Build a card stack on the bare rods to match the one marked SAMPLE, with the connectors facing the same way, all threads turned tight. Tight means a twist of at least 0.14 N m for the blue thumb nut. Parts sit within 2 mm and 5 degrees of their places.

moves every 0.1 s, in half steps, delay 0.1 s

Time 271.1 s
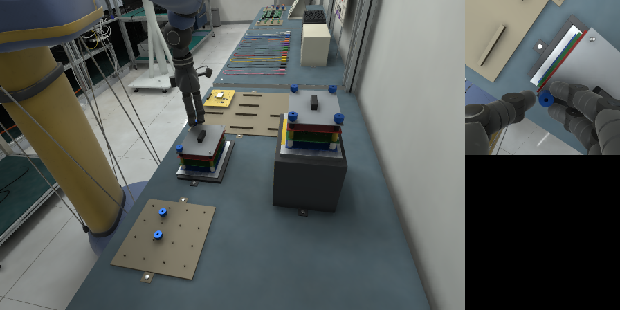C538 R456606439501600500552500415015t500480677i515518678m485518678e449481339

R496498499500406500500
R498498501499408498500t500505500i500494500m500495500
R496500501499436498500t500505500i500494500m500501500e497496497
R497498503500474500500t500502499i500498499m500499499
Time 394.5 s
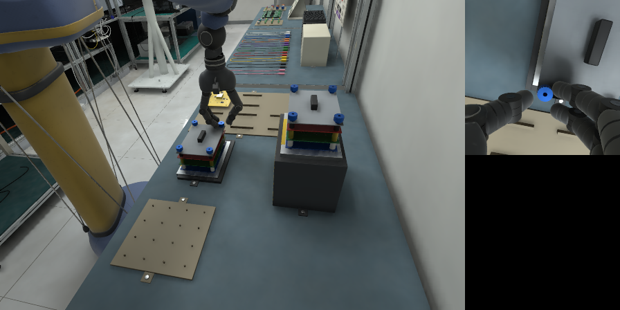C538 R480606435502600500400502506022t500477676i515521678m485521678e449483338

Rt500504500i500495500m500496500
Rt500504500i500500499m500496500
Rt500504500i500501499m500496500
Rt500504500m500496500
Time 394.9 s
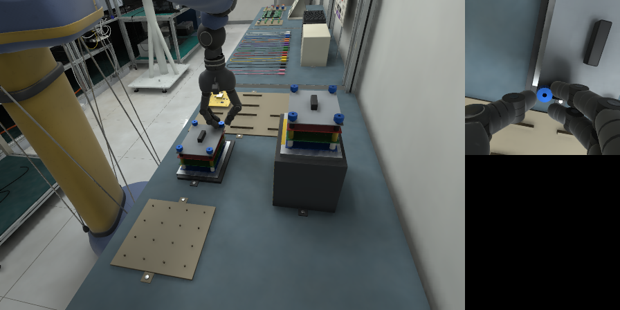C538 R480606435502600500400502507013t500482676i515520678m485517678e448483338

Rt500504500m500496500
Rt500499500m500496500
Rm500496500
Rm500495500
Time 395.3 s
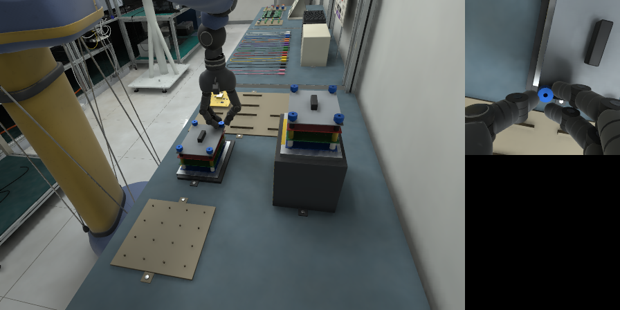C538 R480606435502600500400502507010t500484677i515521678m485512678e448483338

Rm500495500
Rt500505498i500496499m500497499
Rt500516493i500488496m500491495
Rt500525488i500480492m500484491
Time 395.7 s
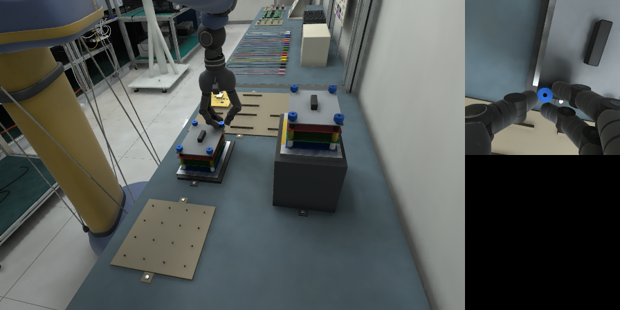C538 R480606435502600500400502507007t500484676i515520678m485507677e448483338

R498496501500504500500t500526487i500478491m500483491
R498496501500522500500m500489495
R500496500500542500500i500477491e494502494
R499496498500552500500
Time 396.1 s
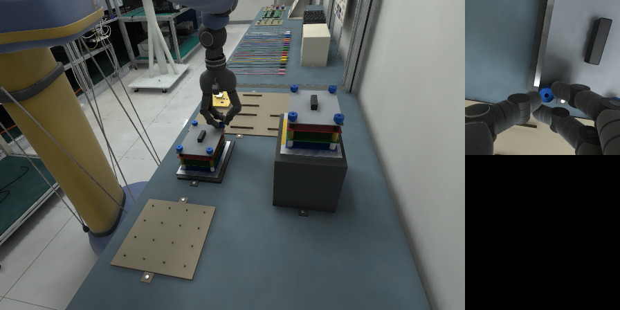C538 R481606435502600500402501518000t500488675i515520678m485498673e448484338

R499496498500554500500i500476490m500491495
R499496498500552500500m500490495
R499496498500552500500e494502494
R497496499500554500500
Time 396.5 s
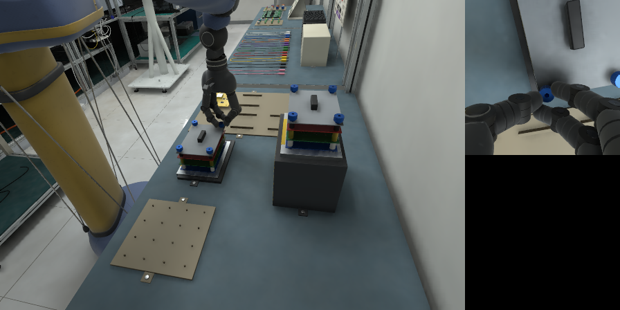C538 R481606434501600500416501554000t500489675i515519678m485498673e447485337

R497496499500554500500
R497496499500554500500
R497496499500552500500
R498496501500538500500e497498497
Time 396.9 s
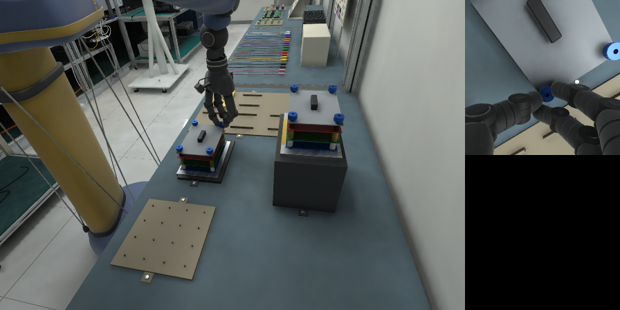C538 R481606433501600500444500583000t500489675i515519678m485498673e446486337

R498496501500524500500
R498496501499518498500
R498496501499518498500
R498496501500520500500
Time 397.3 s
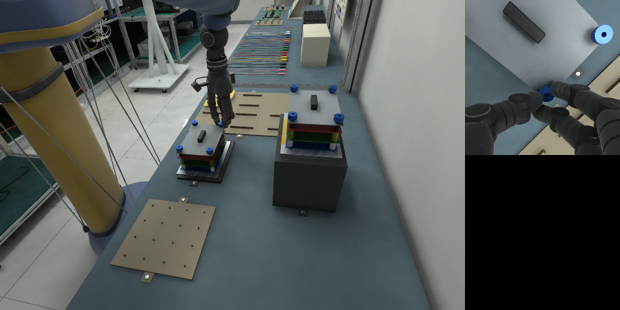C538 R481606433502600500460501592000t500489675i515519678m485498673e446486336

R498496501500518500500
R498496501500512500500
hold
hold
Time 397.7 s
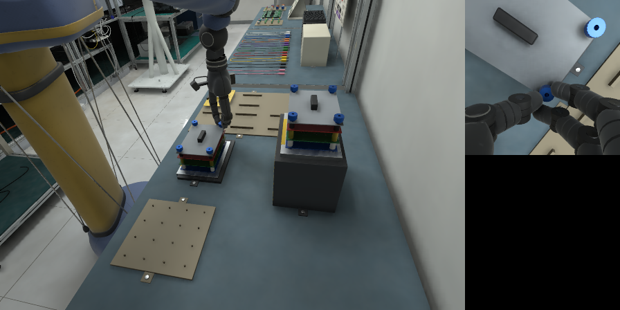C538 R481606432501600500470500595000t500489675i515519678m485498673e446486336

R498496501500520500500
R497496499500540500500
R495496497500548500500
R496496499500544500500
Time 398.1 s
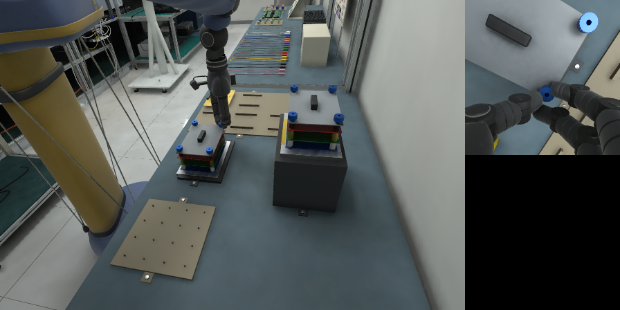C538 R481606432501600500488500599000t500489675i515519678m485498673e445487336

R496496501500528500500
hold
Rt500522489i500475489
hold
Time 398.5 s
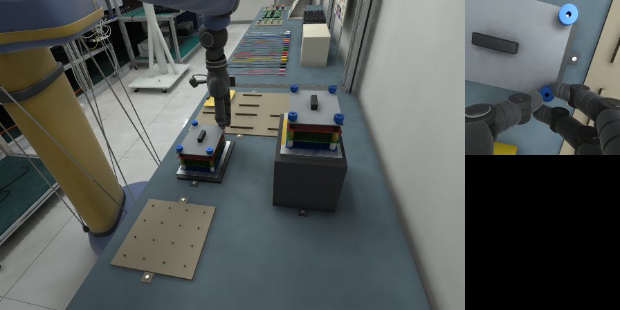C538 R481606432501600500504500600000t500489675i515519678m485498673e445487336

Rt500516492i500481492m500493496
Rt500506498i500493498m500498499
R498498501t500499500i500501500m500501500
Rt500498500i500502500m500502500
Rt500497500i500503500m500503500
Rt500496499i500503499m500504500
